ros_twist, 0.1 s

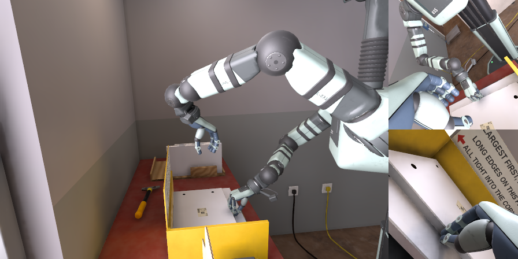R 447 47 50, 24 13 -96, 84 46 28, 0, tips 13 33 105, 18 40 105, 4 36 101, -10 40 101. L 507 181 347, 6 1 -100, 65 76 4, 36, tips 12 -15 104, 18 -64 105, 3 -64 105, -10 -64 102. Base. Camera 265 827 576, 39 -89 -22, -92 -39 -4

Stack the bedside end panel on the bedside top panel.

right_twist: {linear: {x: -0.061, y: -0.057, z: 0.013}, angular: {x: 0.00, y: 0.00, z: 0.00}}
right_gripper: {position: 0.000}
right_thumb: {thumb_x: 0.000, thumb_y: 0.000, thumb_z: 0.000}
right_index: {index_x: 0.000, index_y: 0.000, index_z: 0.000}
right_middle: {middle_x: 0.000, middle_y: 0.000, middle_z: 0.000}
right_ring: {ring_x: 0.000, ring_y: 0.000, ring_z: 0.000}
left_twist: {linear: {x: 0.005, y: 0.002, z: -0.003}, angular: {x: 0.00, y: 0.00, z: 0.00}}
left_gripper: {position: 0.036}
left_thumb: {thumb_x: 0.000, thumb_y: 0.000, thumb_z: 0.000}
left_index: {index_x: 0.000, index_y: 0.000, index_z: 0.000}
left_middle: {middle_x: 0.000, middle_y: 0.000, middle_z: 0.000}
left_ring: {ring_x: 0.000, ring_y: 0.000, ring_z: 0.000}
cmd_vel: {linear: {x: 0.000, y: 0.000}, angular: {z: 0.00}}
